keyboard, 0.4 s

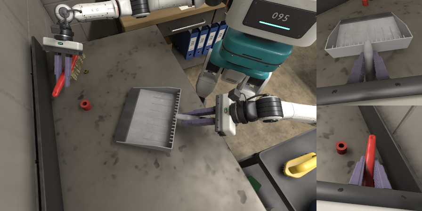R -384 561 402, -15 66 -74, -99 -14 7, 22. L 106 570 249, -77 62 15, 19 0 98, 22. Camera 636, 0 88 47, 100 -1 0

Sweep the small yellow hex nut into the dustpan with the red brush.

R> x22 L> a24 w81 e1 x22
